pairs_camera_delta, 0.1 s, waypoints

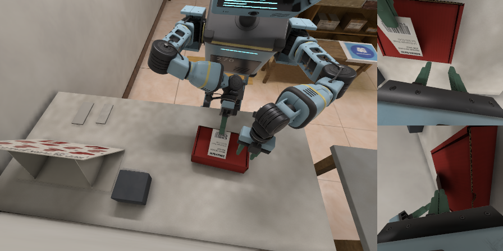R 140 26 745, -21 98 -5, 10 7 99, 0. L 217 108 672, -11 62 78, 93 34 -13, 43. Base. Camera 770, 1 -53 -85

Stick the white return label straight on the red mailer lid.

R: position x=+0 y=+2 z=+22 rotation rx=-0.2 ry=-0.1 rz=+0.1 grip=+1 | L: position x=-70 y=-15 z=+32 rotation rx=+0.9 ry=-1.0 rz=-6.6 | base forward=+0 left=+0 turn_left=+0.0
